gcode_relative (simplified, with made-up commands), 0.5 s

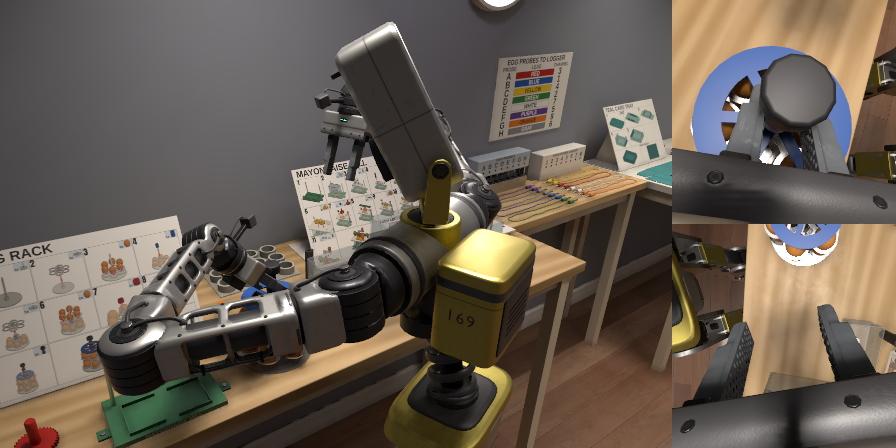R 304 -98 1274, 2 34 -94, 100 -4 0, 51. L 364 60 1054, -13 -70 -71, -98 18 0, 25. Base. Camera -304 738 1617, 54 -73 -41, -80 -59 0

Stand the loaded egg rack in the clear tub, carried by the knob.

T2 G91 G1 X-0.8 Y0.5 Z29.9 A0.1 B0.0 C0.2 S0.0
